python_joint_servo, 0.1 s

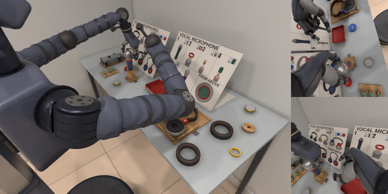R joints 67 25 -57 91 -130 61 -103, 659 3 208, 8 66 -74, 99 -12 0, 29, tips 15 16 124, 15 78 126, 6 44 74, -10 40 66, -22 39 60. L joints 89 14 -72 45 82 -93 -55, 669 152 178, 2 47 -88, -11 88 47, 48, tips 20 -13 124, 24 -76 125, 5 -76 126, -10 -43 56, -22 -42 51. Torso joints 644. Base. Camera -62 -545 637, 60 50 -62, 58 -81 -9
right.servo_j([1.170, 0.443, -0.988, 1.580, -2.276, 1.068, -1.790])
right.gripper.move(0.029)
right.move_thumb(0.015, 0.016, 0.124)
right.move_index(0.015, 0.078, 0.126)
right.move_middle(0.006, 0.044, 0.074)
right.move_ring(-0.010, 0.040, 0.066)
right.move_little(-0.022, 0.039, 0.060)
left.servo_j([1.545, 0.248, -1.252, 0.793, 1.423, -1.626, -0.955])
left.gripper.move(0.048)
left.move_thumb(0.020, -0.013, 0.124)
left.move_index(0.024, -0.076, 0.125)
left.move_middle(0.005, -0.076, 0.126)
left.move_ring(-0.010, -0.043, 0.056)
left.move_little(-0.022, -0.042, 0.051)
torso.move(0.644)
base.move(0.000, 0.000, 0.000)

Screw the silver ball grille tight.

right.move_thumb(0.016, 0.016, 0.124)
right.move_little(-0.022, 0.039, 0.059)
left.servo_j([1.548, 0.244, -1.252, 0.788, 1.424, -1.629, -0.960])
left.gripper.move(0.058)
left.move_thumb(0.018, -0.007, 0.124)
left.move_index(0.024, -0.084, 0.125)
left.move_middle(0.005, -0.084, 0.126)
left.move_ring(-0.010, -0.042, 0.057)
left.move_little(-0.021, -0.041, 0.052)
